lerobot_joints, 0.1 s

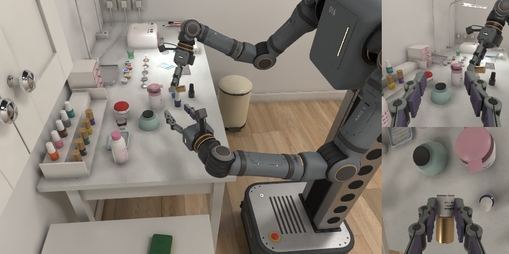R joints 23 16 94 38 -96 23, 583 -217 126, 31 37 -88, -19 -88 -44, 24. L joints 11 8 90 93 -65 102, 576 54 207, 42 -91 1, -91 -42 1, 56. Torso joints 687. Camera 594 742 746, -6 -75 -66, -100 8 1
{"right_j1.pos": 23.1, "right_j2.pos": 16.1, "right_j3.pos": 93.8, "right_j4.pos": 38.2, "right_j5.pos": -96.4, "right_j6.pos": 22.5, "right_grip.pos": 23, "left_j1.pos": 11.0, "left_j2.pos": 7.8, "left_j3.pos": 89.9, "left_j4.pos": 93.3, "left_j5.pos": -65.4, "left_j6.pos": 101.9, "left_grip.pos": 53, "t1.pos": 686.7}

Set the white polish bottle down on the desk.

{"right_j1.pos": 22.7, "right_j2.pos": 22.8, "right_j3.pos": 91.7, "right_j4.pos": 49.4, "right_j5.pos": -93.1, "right_j6.pos": 33.8, "right_grip.pos": 0, "left_j1.pos": 11.0, "left_j2.pos": 7.8, "left_j3.pos": 89.9, "left_j4.pos": 93.2, "left_j5.pos": -65.4, "left_j6.pos": 102.0, "left_grip.pos": 53, "t1.pos": 686.7}
